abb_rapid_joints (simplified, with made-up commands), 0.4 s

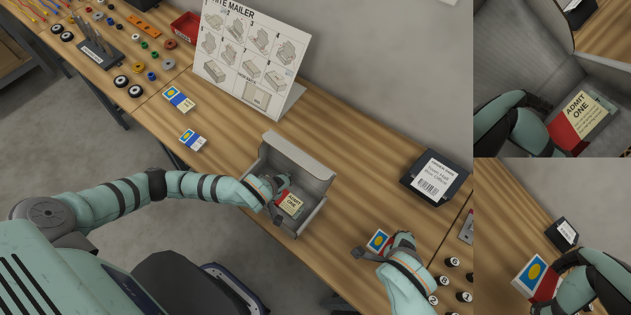R joints 34 64 -29 115 68 -90 78, 500 -306 952, 1 -1 -100, 100 -9 1, 50, tips 12 10 104, 18 72 106, 4 73 105. L joints 46 14 -48 100 47 -114 96, 478 -7 893, 0 0 -100, -100 6 0, 81, tips 13 8 104, 18 -86 105, 3 -86 105. Torso joints 283. Base. Camera 213 -143 1678, 32 35 -88, 63 -77 -8
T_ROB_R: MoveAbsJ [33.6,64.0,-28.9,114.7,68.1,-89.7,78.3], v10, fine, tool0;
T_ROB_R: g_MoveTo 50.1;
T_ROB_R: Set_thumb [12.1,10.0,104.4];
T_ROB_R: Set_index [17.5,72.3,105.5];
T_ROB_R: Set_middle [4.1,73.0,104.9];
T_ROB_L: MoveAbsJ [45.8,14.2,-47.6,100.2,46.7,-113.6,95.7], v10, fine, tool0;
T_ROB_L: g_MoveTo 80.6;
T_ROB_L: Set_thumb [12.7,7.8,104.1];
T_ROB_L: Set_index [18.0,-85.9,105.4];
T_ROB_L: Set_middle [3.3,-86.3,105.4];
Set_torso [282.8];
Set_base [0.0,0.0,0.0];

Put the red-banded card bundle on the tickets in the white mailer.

T_ROB_R: MoveAbsJ [36.3,56.7,-36.4,127.4,67.0,-106.5,98.0], v300, fine, tool0;
T_ROB_R: g_MoveTo 35.3;
T_ROB_R: Set_thumb [12.9,27.2,102.2];
T_ROB_R: Set_index [17.7,61.8,104.4];
T_ROB_R: Set_middle [4.4,67.1,104.0];
T_ROB_L: MoveAbsJ [39.3,14.7,-41.6,117.7,56.9,-134.7,102.5], v200, fine, tool0;
T_ROB_L: g_MoveTo 80.5;
T_ROB_L: Set_thumb [12.7,8.0,104.6];
T_ROB_L: Set_index [17.9,-85.0,105.4];
T_ROB_L: Set_middle [3.4,-85.8,105.2];
Set_base [0.1,0.0,0.0];
